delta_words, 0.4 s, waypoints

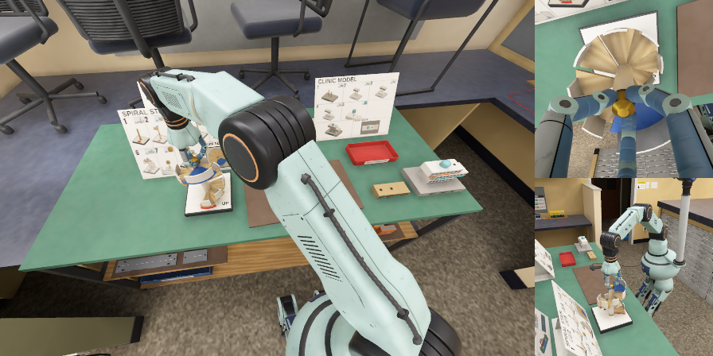R -247 493 432, -1 100 -1, 84 0 -55, 18, tips 0 -17 146, 16 1 145, -12 15 146. Base. Camera 726, 0 81 58, 100 0 0

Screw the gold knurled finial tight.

R up 1 near 1 tipaway 0 open 5t500497500i503502500m497502500 B500500500
